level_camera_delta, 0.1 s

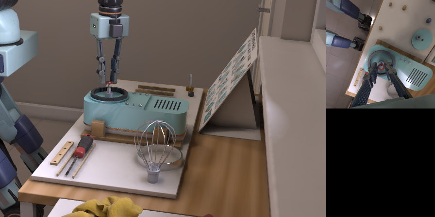R -132 466 1465, -1 100 0, 86 1 52, 24. Base. Camera 1366, 2 35 93, 100 -6 0

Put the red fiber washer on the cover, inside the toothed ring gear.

R500505500500500500495 B500500500
